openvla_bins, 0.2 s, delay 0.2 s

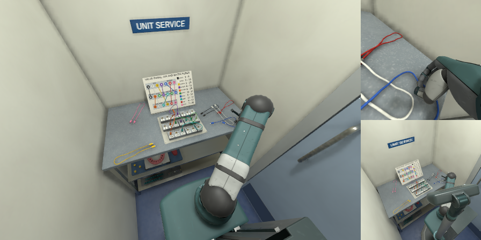R 469 10 1005, -18 47 86, 82 -41 40, 0, tips 18 37 107, 19 51 108, 7 45 63. Base. Head -19 47. Camera 740, 0 -68 -73

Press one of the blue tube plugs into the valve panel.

128 128 128 128 128 128 1 128 128 128 128 129 128 128 127 129 128 128 128 128 128
